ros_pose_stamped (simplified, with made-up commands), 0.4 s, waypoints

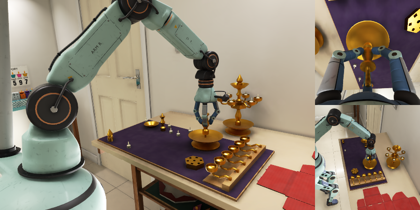R 486 -207 114, 0 0 -100, -76 65 0, 23, tips 0 -18 145, 17 10 145, -17 10 145. Base. Camera -299 -571 418, 76 60 -25, 60 -79 -6
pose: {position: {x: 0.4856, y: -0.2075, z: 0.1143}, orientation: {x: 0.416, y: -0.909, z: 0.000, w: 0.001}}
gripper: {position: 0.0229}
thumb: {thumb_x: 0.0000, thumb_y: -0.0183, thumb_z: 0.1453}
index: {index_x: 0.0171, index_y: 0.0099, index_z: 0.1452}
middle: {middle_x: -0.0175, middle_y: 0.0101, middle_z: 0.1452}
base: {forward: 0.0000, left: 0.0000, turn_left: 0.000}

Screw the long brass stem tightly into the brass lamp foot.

pose: {position: {x: 0.4857, y: -0.2071, z: 0.1066}, orientation: {x: 0.412, y: -0.911, z: -0.004, w: 0.000}}
gripper: {position: 0.0083}
thumb: {thumb_x: 0.0000, thumb_y: 0.0078, thumb_z: 0.1293}
index: {index_x: -0.0156, index_y: -0.0084, index_z: 0.1200}
middle: {middle_x: 0.0154, middle_y: -0.0097, middle_z: 0.1202}
base: {forward: -0.0006, left: -0.0003, turn_left: 0.000}
